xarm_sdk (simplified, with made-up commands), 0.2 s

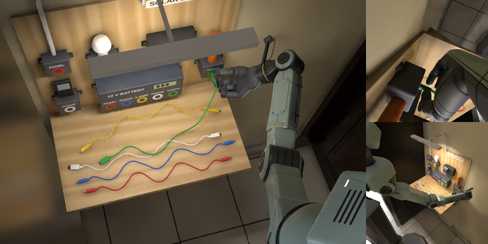R 636 -346 1041, 66 74 -10, -6 -8 -99, 5, tips 22 39 128, 24 74 131, 8 52 88, -14 49 78. Base. Camera 134 317 2405, 29 -32 -90, -64 -76 7
arm.set_servo_cartesian([635.9, -345.6, 1040.8, -96.0, -0.4, -41.9])
arm.set_gripper_position(38)
arm.move_thumb(22.0, 38.7, 128.4)
arm.move_index(23.8, 73.8, 130.7)
arm.move_middle(7.7, 52.0, 88.4)
arm.move_ring(-13.6, 49.0, 78.4)
base.move(0.0, 0.0, 0.0)

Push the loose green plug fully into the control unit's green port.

arm.set_servo_cartesian([623.9, -343.8, 1041.6, -95.9, -0.5, -41.9])
arm.set_gripper_position(70)
arm.move_thumb(22.5, 35.6, 128.5)
arm.move_index(23.7, 76.2, 130.5)
arm.move_middle(7.4, 52.3, 89.1)
arm.move_ring(-13.6, 48.1, 79.7)
